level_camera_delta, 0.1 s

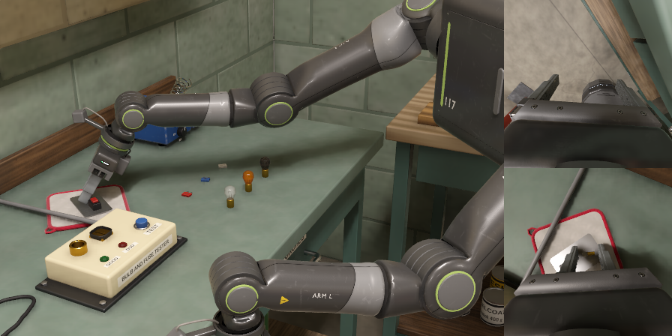R -360 651 1294, -53 85 -2, -4 0 100, 38. L -30 725 752, 0 100 0, -30 0 95, 110. Camera 1576, -1 42 91, 100 2 0

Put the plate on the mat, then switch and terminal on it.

R501480499500500500500 L500500500500500500500
